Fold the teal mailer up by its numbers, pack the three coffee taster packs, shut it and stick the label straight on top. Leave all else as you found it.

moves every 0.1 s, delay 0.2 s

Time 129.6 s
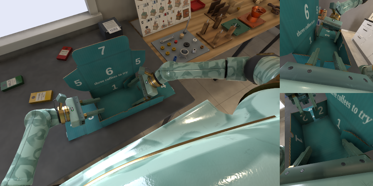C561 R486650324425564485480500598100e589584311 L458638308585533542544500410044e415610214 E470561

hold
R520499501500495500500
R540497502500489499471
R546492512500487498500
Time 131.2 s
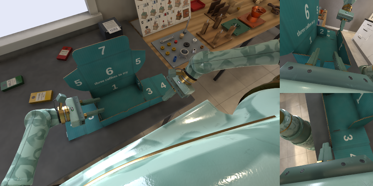C561 R525646314448581474456500590000e609563307 L458638308585533542544500410044e415610214 E470561

R461505525494498512510
R454503515493494512507e464532512
R451501505495490509523
R454500492497487505500
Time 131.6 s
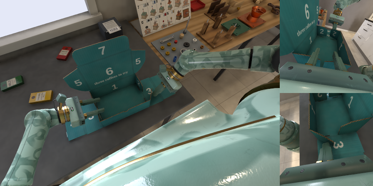C561 R510650326437570466453500588008e596577311 L458638308585533542544500410044e415610214 E470561

R461500481499487502540
R475500478500490500532
R490500481501494500526
R505499503500502500500
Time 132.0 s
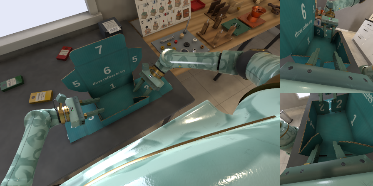C561 R492650321440564452437500578058e582584315 L458638308585533542544500410044e415610214 E470561

R517498524500509500490
R529494528500513499483
R535489521499517497468
R529484512497524491500
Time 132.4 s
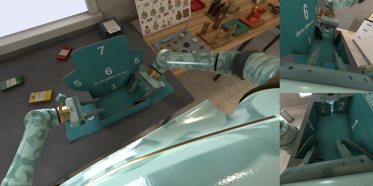C561 R496649325438564455441500581053e588581314 L458638308585533542544500410044e415610214 E470561

R520481507495531485505
R512482504493533482500e522462504
R508483503493532482500
R505485502494532483511
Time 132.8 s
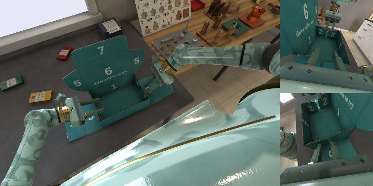C561 R507642330436574477478511597032e601567313 L458638308585533542544500410044e415610214 E470561

R502489499495533485500
R498492499496533486507
R495495498498534486500
R491498496500536486500e480530502
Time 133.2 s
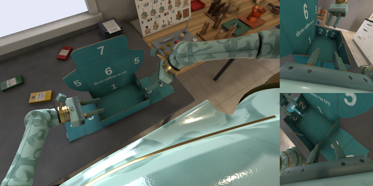C561 R509637330448585495522519596043e602562314 L458638308585533542544500410044e415610214 E470561

R489500495501540486503e469541502
R487501494502543486500
R488501495502534488503
R493500497501517494500
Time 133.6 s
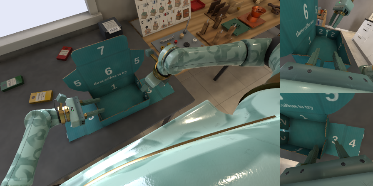C561 R505635328475595519577508563053e588577317 L458638308585533542544500410044e415610214 E470561

R499501499
hold
hold
hold
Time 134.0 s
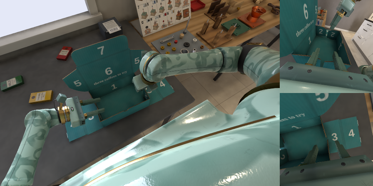C561 R503635326487596525590500544056e582580318 L458638308585533542544500410044e415610214 E470561

hold
R498518505
R495535509500501500487
R495539510
R496534508500500500471
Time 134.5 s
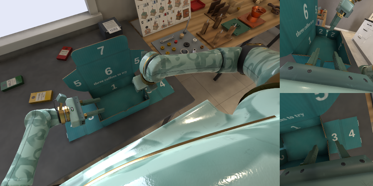C561 R502641328488596525590500544056e581583317 L458638308585533542544500410044e415610214 E470561

R497527506
R497520504
R499511503
hold
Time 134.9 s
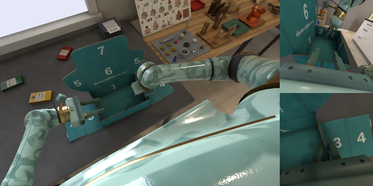C561 R501654331488596525590500544025e578588314 L458638308585533542544500410044e415610214 E470561

R500503501500500500494
hold
hold
hold
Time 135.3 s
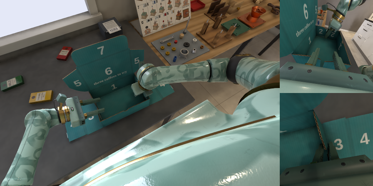C561 R501655331488596525590500544020e578588314 L458638308585533542544500410044e415610214 E470561

R500503501500500499480
hold
hold
hold
hold
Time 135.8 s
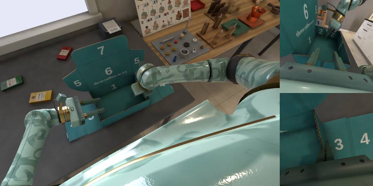C561 R500655331488596525590500544002e578588314 L458638308585533542544500410044e415610214 E470561

hold
L494494499498500502517
L486483498497500504526
L471486491497500507500
L461501482495500510500
L468514485494500511500
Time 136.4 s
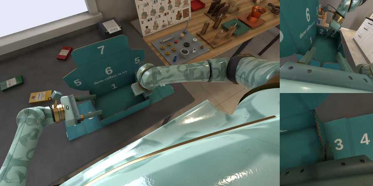C561 R501655331488596525590500544002e578588314 L452634306582540540544500410070e409607212 E470561

L484522493494500511500
L508520504495500509500
L524514512497500506503
L525508513498500504500
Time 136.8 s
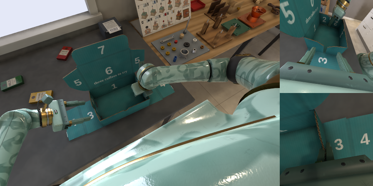C561 R501655331488596525590500544002e579588314 L445641303575555537544499410070e405605211 E470561

L515504508499500503491
L492499496499500502500e497499497
L470495485496498501477e485494486
L460494480487490498500
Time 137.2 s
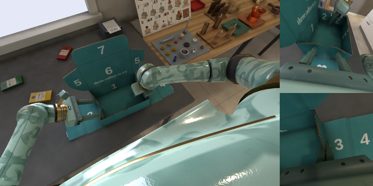C561 R501655331488596525590500544002e578588314 L450643305572559535544499410064e407606214 E470561

L461495481476480493476
L464497482468471488500
L466499483463466486491
L463503482461463485500
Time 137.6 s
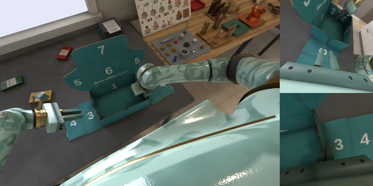C561 R501655331488596525590500544002e579588314 L433641297568564534565468431017e397599206 E470561

L460506480461461485495
L458510478461461485500
L459511479464464487500
L474507487478478492500
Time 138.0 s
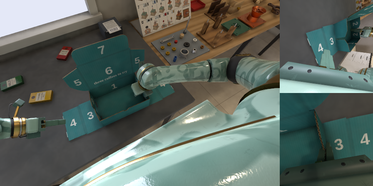C561 R501655331488596525590500544002e579588314 L416644289564570532573431505000e387591200 E470561

L492503496492492497500
hold
L501500501
hold
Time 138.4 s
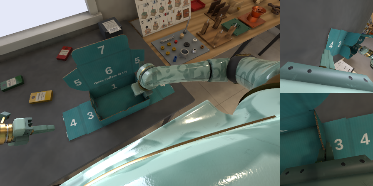C561 R501655331488596525590500544002e579588314 L409646285563572530564430533000e385588199 E470561

hold
hold
hold
L501499500
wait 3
R500483501 L503501502502500497500
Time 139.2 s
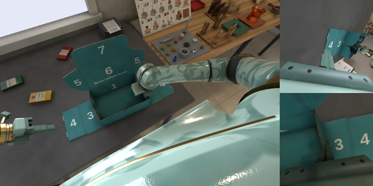C561 R501655331488596525590500544002e579588314 L410645285563572530564430532000e385588199 E470561

R500463500 L508501506504501494500
R499455500 L514501509505501493500
R500459500e503483512 L521502511505501492500
R500472499e502487509 L531502515504500492500
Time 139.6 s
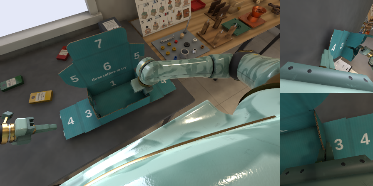C561 R501643331488596525590499544002e580584317 L413646287568566533559425528000e387591200 E470561

R500488500 L537502519504500493500
R500508500 L534500517503500495500
R500525500500500501500 L526498512502500497500
R500538499 L518497508501500498500
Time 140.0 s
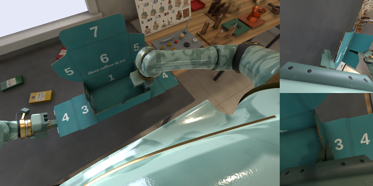C561 R501638331489596525590499544002e580581319 L427647294575556536551417524000e393597205 E470561

R500542500 L513496506501500497500
R501535500 L514489507502500497500
R502525500 L517481508502500497500
R502514500 L520473509501500499500
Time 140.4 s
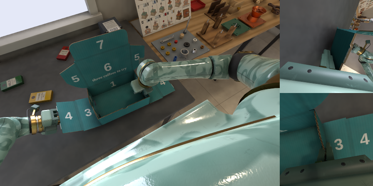C561 R500654331486596524590502544003e579587314 L434644298577552537547415522000e395598207 E470561

R503510499 L521469510499500501520
L523476513498500504500
L526489514497500507540
L525500513494500512500e504500523
